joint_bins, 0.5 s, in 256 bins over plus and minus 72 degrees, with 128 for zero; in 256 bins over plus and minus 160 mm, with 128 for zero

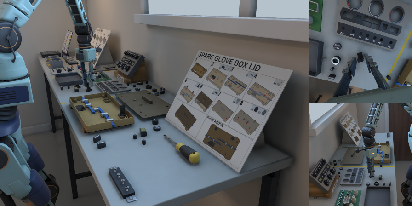R joints -26 40 19 107 -20 36 27, 386 319 47, 0 1 -100, 51 -86 -1, 32. Torso joints 418. Base. Camera 87 -1110 422, 41 85 -33, 90 -44 -1

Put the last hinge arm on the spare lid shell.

128 128 128 128 128 128 128 0 128 128 128 128
